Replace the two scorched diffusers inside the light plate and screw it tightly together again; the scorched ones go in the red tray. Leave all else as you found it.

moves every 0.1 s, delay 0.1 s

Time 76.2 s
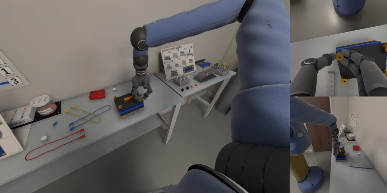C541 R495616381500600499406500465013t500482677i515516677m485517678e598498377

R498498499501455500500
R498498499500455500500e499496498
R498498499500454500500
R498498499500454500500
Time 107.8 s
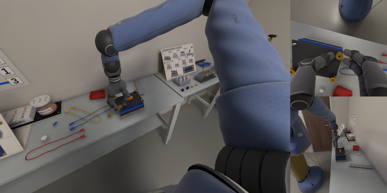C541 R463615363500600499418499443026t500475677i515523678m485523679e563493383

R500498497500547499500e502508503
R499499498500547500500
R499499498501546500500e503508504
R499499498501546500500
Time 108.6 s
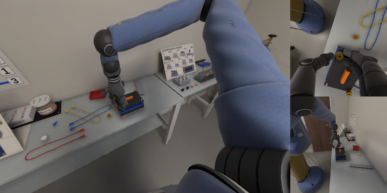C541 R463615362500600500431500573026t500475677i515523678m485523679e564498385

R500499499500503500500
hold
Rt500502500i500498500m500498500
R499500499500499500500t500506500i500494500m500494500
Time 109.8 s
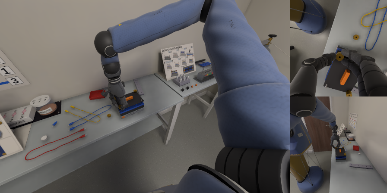C541 R463616362500600500422500563013t500482677i515517678m485518678e564498385

R500498500500453500500t500511496
R499499500500454500500i500492497e500495498
R499498500500454500500i500493497
R499498500500453500500e499495497
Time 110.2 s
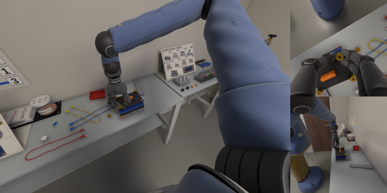C541 R463616363500600500400500506013t500482677i515516678m485517678e563496384

R499499500500453500500
R499498500500454500500e499494497
R498498500501454500500
R498499499501453500500e498494497
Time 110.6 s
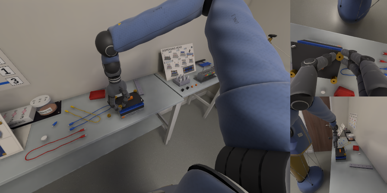C541 R463616363500600500427500432013t500482677i515516678m485517679e563493383

R498498499500453500500
R498498499500454500500e498494497
R498499499500454500500
R498498498500453500500
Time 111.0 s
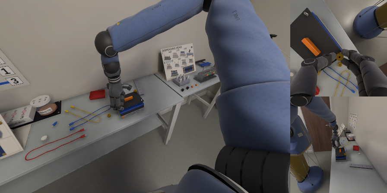C541 R463616364500600500490500400013t500482677i515516678m485517678e562489381

R498498498500453500500e498494496
R498498498501454500500
R498498497501454500500e498493496
R498498497500453500500
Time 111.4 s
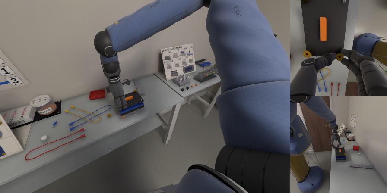C541 R462615364500600500551500414013t500482677i515516678m485517679e560486379

R499498497500453500500e499494497
R499498497500454500500
R499498497500454500500e497494496
R499498497500453500500
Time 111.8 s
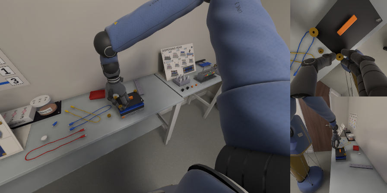C541 R462616363500600500597500477013t500482677i515516678m485517679e559483377

R499498497500453500500e499494496
R500498497500454500500
R500498497500454500500e499494496
R500498498500454500500
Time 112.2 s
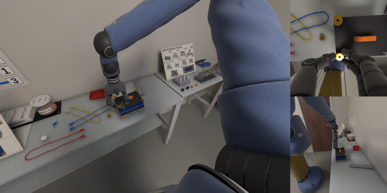C541 R462615363500600500588500547013t500482677i515516678m485517679e558479375

R501498498500453500500e499493496
R501498498500453500500
R501498498500454500500e499494496
R501498499500454500500
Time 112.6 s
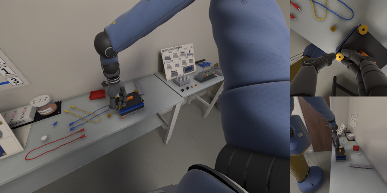C541 R462616362500600500535500594013t500482677i515516678m485517679e556475373

R501498499500454500500e499493495
R501498499500463500500t500506498i500496499m500495498
R500498499500483500500t500501500i500499500m500499500
Rt500499500i500501500m500501500
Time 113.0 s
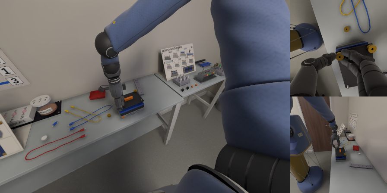C541 R463616362500600500476500597013t500481677i515517678m485518679e556472371

R499497499500502500500t500497500i500503500m500503500
R499496499500511500500t500497500i500504500m500504500
R499497499500529500500t500496499i500505499m500505499
R499498498500543500500i500504500e503508505
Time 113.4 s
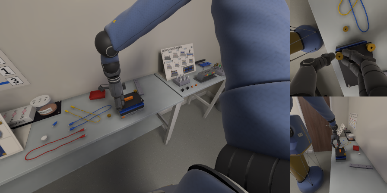C541 R462615362500600500489500599020t500478677i515520678m485521679e556472371

R499499499500547500500
R498499499500546500500m500501500
R498499499500546500500e502509506
R499499500500547500500m500499500
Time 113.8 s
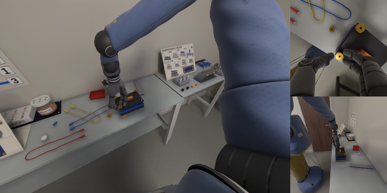C541 R462615363500600500557501582025t500475676i515523678m485524678e558476373

R498499499500547500500
R499499499500547499500e501509505
R499499500501546499500
R499499499501546500500
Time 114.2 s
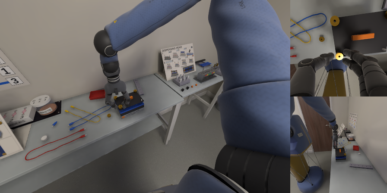C541 R462615363500600500597500524025t500475676i515523678m485523678e558479375

R500499499500547500500e505510506
R500499500500547500500
R500499500500547500500e503508504
R501499500500546500500
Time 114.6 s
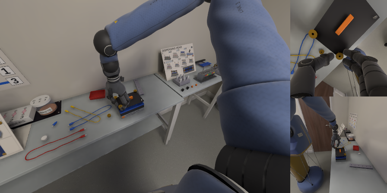C541 R462615363500600500589500453025t500475676i515523678m485523678e559483378

R500499499501546500500
R500499499500547500500e502510505
R501499499500547500500
R501499499500546500500
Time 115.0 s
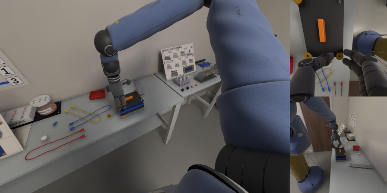C541 R462615364500600500536500407025t500475676i515523678m485523678e561486379

R501499498500546499500e502509504
R500499498500547499500
R500499498500547500500e502507503
R501499498500547500500
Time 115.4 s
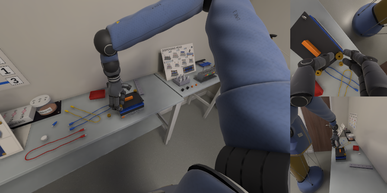C541 R463615364500600500465500406025t500475676i515523678m485523678e562489381

R501498498500547500500
R500499498500546500500e503509504
R499499498500546500500
R499499497501547500500e502508503
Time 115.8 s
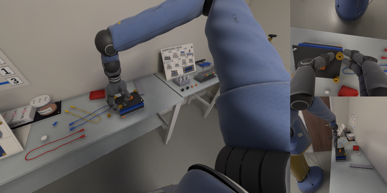C541 R463615363500600500412500453025t500475676i515523678m485523678e563493382

R500499497500547500500
R499499497500546500500e504508504
R499499498500546500500
R499499498500547500500e501507503
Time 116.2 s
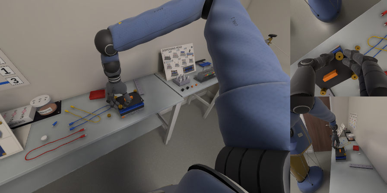C541 R463615363500600500403500523025t500475676i515523678m485523678e564495384

R499499498500547500500
R499498498500541500500
R499499498500523500500
hold
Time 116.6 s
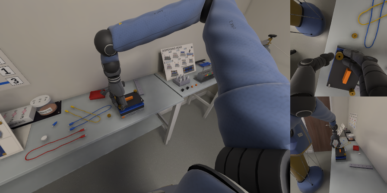C541 R463615362500600500436500577025t500475676i515523678m485523678e564499385

hold
hold
hold
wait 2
R500500499500499500500t500504500i500495500m500495500e500494497
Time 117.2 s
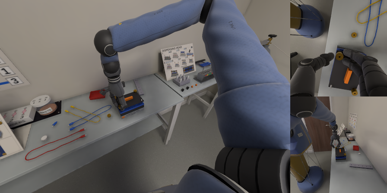C541 R463615362500600500437500578025t500475676i515523678m485523678e564499385

R499501499500498500500e498490495
R499500498500498500500t500504500i500495500m500495500e498490495
R500499498500498500500t500504500i500495500m500495500e499491496
R499499498500497500500t500504500i500495500m500501500e500495498
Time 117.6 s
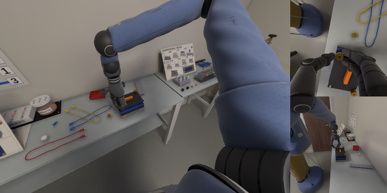C541 R463615362500600500435500576017t500479676i515518678m485519678e563495384

R500499499500494500500t500499500i500499500m500499500
R500499499500479500500t500503498i500497498m500495498
R500499500500462500500t500507497i500495497m500492497e501498499
R500499500500454500500t500509497i500493497
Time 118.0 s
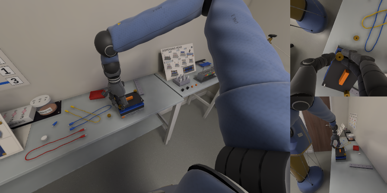C541 R463616362500600499419500558015t500480676i515517678m485518678e563493383

R500498499500452500500t500509497m500493498e500493497
R500498500500452500500t500510497i500493498m500493498
R499498500500453500500e500494497
R499498500500454500500e502501500
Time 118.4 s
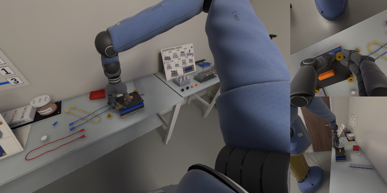C541 R463616363500600499401500488013t500481676i515516678m485517678e562490381

R499498499500455500500
R499499500500456500500
R498498499501455500500
R498498499500454500500e499493497
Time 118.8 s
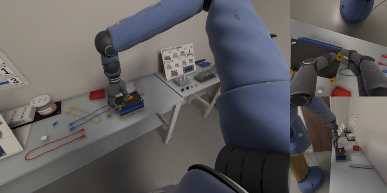C541 R463615363500600500431500428013t500481676i515516678m485517678e562489381

R498499499500453500500
R498498499500452500500e499494497
R498498499500452500500
R498499498500453500500e498493496
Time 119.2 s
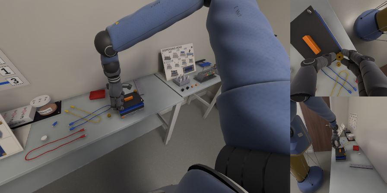C541 R462615364500600500497500400013t500481676i515516678m485517678e560486379

R498498498500453500500
R498498498500453500500e499494497
R498499498500453500500
R498498498500452500500e498492496
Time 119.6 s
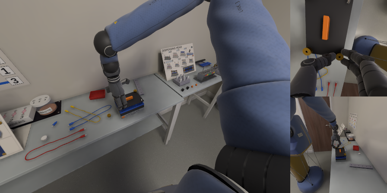C541 R462615364500600500564500423013t500481676i515516678m485517678e559482377

R499498498500452501500
R499499497500453501500e500494496
R499498497500453500500
R499498498500453500500
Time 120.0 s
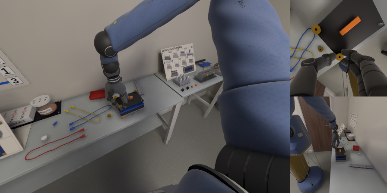C541 R462615363500600500599500487013t500481676i515516678m485517678e558478375

R500499498500453500500e498493496
R500499498500453500500
R500498497500453500500
R500498498500453500500e499493495
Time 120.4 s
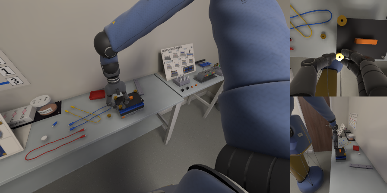C541 R462616363500600500583500556013t500481676i515516678m485517678e556475373

R500498498500453500500
R500498498500459500500e499493495
R500497499500477500500
R500496499500493500500
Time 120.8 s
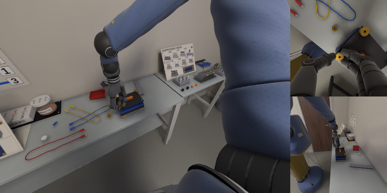C541 R462615362500600500533500594013t500481676i515516678m485517678e555471370

Ri500493497
Rt500506497i500495498m500495498
hold
hold
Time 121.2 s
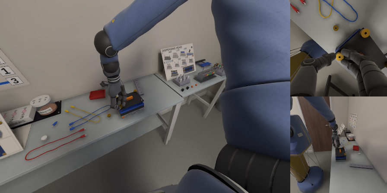C541 R462615362500600500530500595013t500481676i515516678m485517678e555470370

R499493498
R499488498500502500500
R497486497500510500500
R493486495500518500500
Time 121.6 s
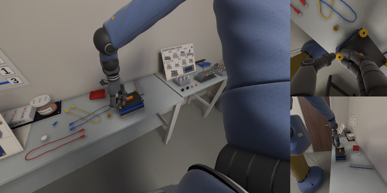C541 R462612362500600500534500594013t500481676i515516678m485518678e556469369

R483489489501525500500
R473492483501530500500t500508498i500494498m500494498e476500500
R467495479500532500500t500509497i500493498m500493498e470502501
R466498478500533500500i500493497m500492497e469506503
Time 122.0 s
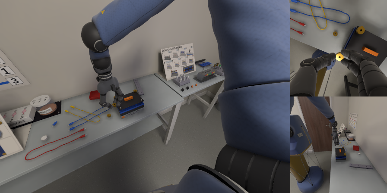C541 R453607357500600500568500573013t500481676i515516678m485518678e550468368

R467499479500533500500e468508504
R467499479500533500500e469509504
R467499478500533501500e469510502
R467500478500534501500e469510501
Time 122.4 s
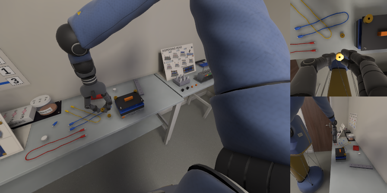C541 R439608348500600500595500530013t500481676i515516678m485517678e536470369

R470503480500534500500e470513503
R474508484500533500500e473517505
R483518489500533501500e480522509
R491528493500533501500e484527513
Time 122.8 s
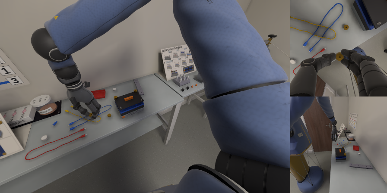C541 R427610341501600500598499479013t500481676i515516678m485517678e522475369

R497533497500533501500e487531515
R499536498500533500500
R500536498500532500500
R500534498501530500500
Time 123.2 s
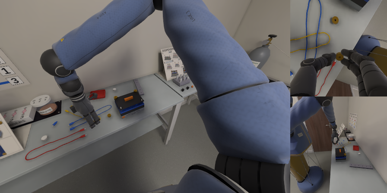C541 R425626340500600499575499433013t500481676i515516678m485517678e515488375

R500527498501523500500
R500519498501515501500
R500514499500508501500e498511504
R500510499t500507497i500495498m500494498e498507502
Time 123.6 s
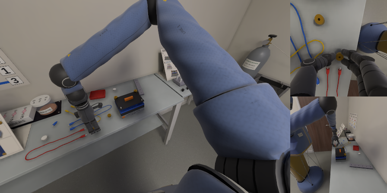C541 R426638340500600500550500414013t500481676i515516678m485517678e512500380

R499505499t500502499i500498499m500498499e499506502
Rt500499500i500501500m500501500e499504501
Rt500498500i500502500m500502500
Rt500497500i500503500m500503500
Rt500496500i500504500m500504500
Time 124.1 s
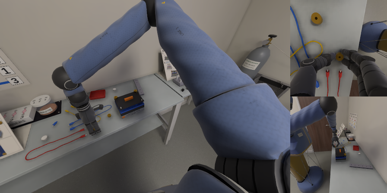C541 R425640340500600500550500413016t500479676i515518678m485519678e511501380

Rt500493500i500509500m500508500
Rt500495500i500507500m500506500
hold
hold
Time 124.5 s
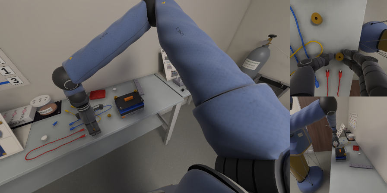C541 R425640340500600500550500413029t500473676i515525678m485525678e511501380

hold
hold
R500498498
hold
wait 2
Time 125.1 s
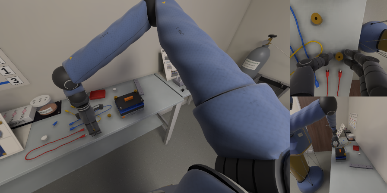C541 R425640340500600500550500413031t500473676i515526678m485526678e512501380

R499491499
R499482499501502500500
R500473499501511500500
R499466499500521500500
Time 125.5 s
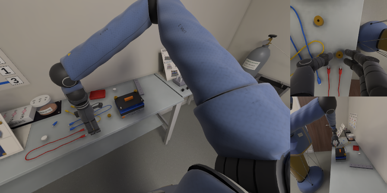C541 R426635340500600500547501411031t500473676i515526678m485526678e513499380

R499459499500528499500
R499456499500532499500e513481495
R501458503500534500500e516482495
R504463507500534500500e519487498
